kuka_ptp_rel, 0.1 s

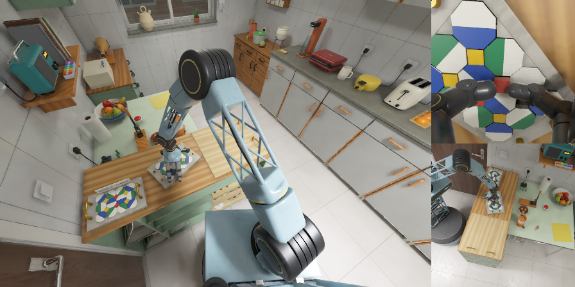R joints -29 49 17 107 -27 28 -117, 534 431 40, 0 1 -100, -100 -2 0, 13, tips 0 -21 158, 30 113 166, 0 16 161, -30 114 165. Torso joints 623. Base. Camera 15 201 908, 62 -3 -79, -4 -100 0

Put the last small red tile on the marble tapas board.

PTP_REL {A1 -0.13, A2 0.23, A3 -0.08, A4 -0.14, A5 -0.06, A6 -0.09, A7 0.10}
GRIP(0.0)
